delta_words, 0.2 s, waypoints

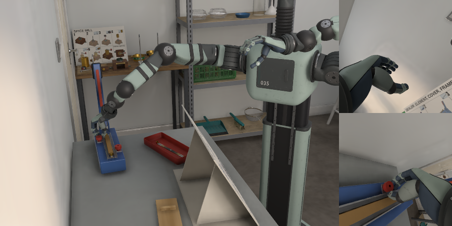R -314 675 1454, 0 100 3, -82 -2 58, 13, tips 10 26 104, 19 53 105, 5 50 104, -8 36 48. L 235 302 1189, -73 64 -24, 60 77 20, 49, tips 12 -8 104, 17 -70 105, 4 -70 105, -11 -71 102. Base. Camera 755, -1 37 93, 100 4 0

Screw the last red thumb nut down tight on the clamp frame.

R left 1 near 2 tipaway 0 open 2t500499500i500501500m500501500r500501499 L left 1 tipaway 0 open 1t500500500i500500500m500500500r500500500 B500500500
